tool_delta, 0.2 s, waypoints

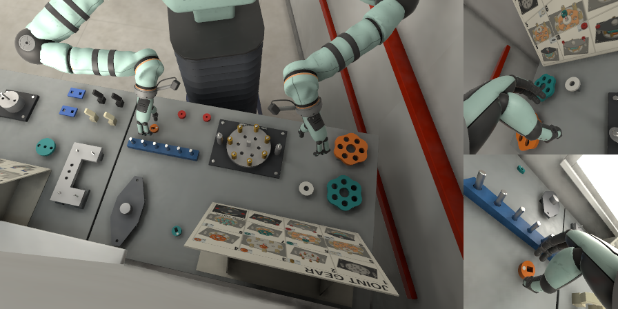R -278 893 447, 0 100 0, -38 0 -93, 37, tips 12 14 104, 20 64 106, 6 64 106. L 190 803 341, 0 100 0, -61 0 79, 51, tips 13 -7 105, 20 -71 106, 5 -71 105. Base. Camera 924, -3 93 36, 100 3 0

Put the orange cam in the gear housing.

R501499509500500500501t500500500i500500500m500500500 L500500500500500500499t500500500i500500500m500500500 B500500500
